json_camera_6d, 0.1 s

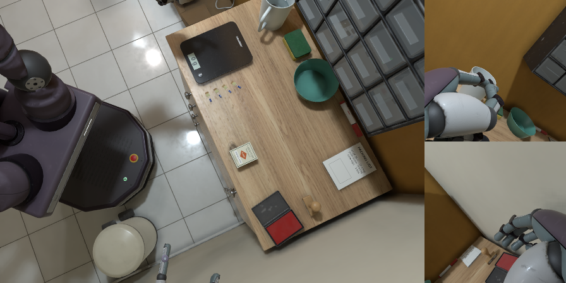R -51 289 682, 49 -75 45, 86 51 -7, 114, tips 15 -24 137, 21 109 141, 4 109 141, -13 110 136, -28 111 118. L -93 -358 788, 68 71 20, -70 70 -11, 0, tips 35 -89 106, 30 -118 140, 5 -31 68, -9 -29 61, -22 -30 57. Camera 1816, 0 -15 -99
{"right": {"position": [-0.051, 0.289, 0.682], "rotation": [0.173, -0.417, -0.892, 0.855, 0.513, -0.074], "gripper": 0.114, "thumb": [0.015, -0.024, 0.137], "index": [0.021, 0.109, 0.141], "middle": [0.004, 0.109, 0.141], "ring": [-0.013, 0.110, 0.136], "little": [-0.028, 0.111, 0.118]}, "left": {"position": [-0.093, -0.358, 0.788], "rotation": [0.217, 0.066, -0.974, -0.701, 0.704, -0.108], "gripper": 0.000, "thumb": [0.035, -0.089, 0.106], "index": [0.030, -0.118, 0.140], "middle": [0.005, -0.031, 0.068], "ring": [-0.009, -0.029, 0.061], "little": [-0.022, -0.030, 0.057]}}

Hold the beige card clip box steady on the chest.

{"right": {"position": [-0.051, 0.289, 0.682], "rotation": [0.172, -0.417, -0.892, 0.855, 0.512, -0.075], "gripper": 0.103, "thumb": [0.015, -0.024, 0.137], "index": [0.018, 0.109, 0.141], "middle": [0.004, 0.069, 0.129], "ring": [-0.012, 0.079, 0.132], "little": [-0.029, 0.096, 0.123]}, "left": {"position": [-0.093, -0.358, 0.788], "rotation": [0.215, 0.067, -0.974, -0.702, 0.704, -0.107], "gripper": 0.000, "thumb": [0.035, -0.089, 0.106], "index": [0.030, -0.118, 0.140], "middle": [0.005, -0.031, 0.067], "ring": [-0.009, -0.029, 0.061], "little": [-0.022, -0.030, 0.056]}}
